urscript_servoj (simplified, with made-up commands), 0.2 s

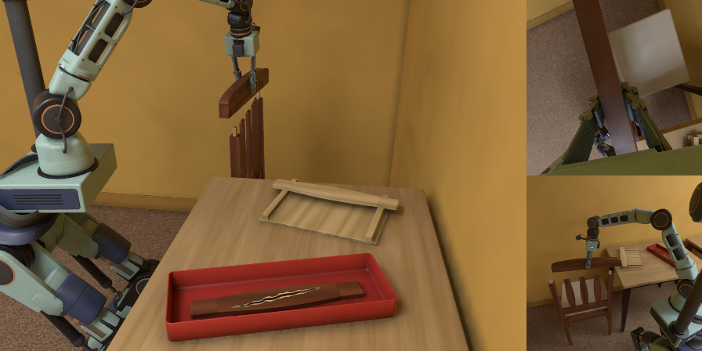R joints -24 33 23 76 -6 63 -30, 479 413 962, 5 21 -98, 97 -26 0, 29. Torso joints 239. Base. Camera 560 -1117 1376, -2 90 -43, 100 1 -2
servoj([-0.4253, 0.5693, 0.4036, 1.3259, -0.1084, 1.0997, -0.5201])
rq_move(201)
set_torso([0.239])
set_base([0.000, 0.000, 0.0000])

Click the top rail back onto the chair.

servoj([-0.4746, 0.6401, 0.4193, 1.2361, -0.1332, 1.1115, -0.5540])
rq_move(255)
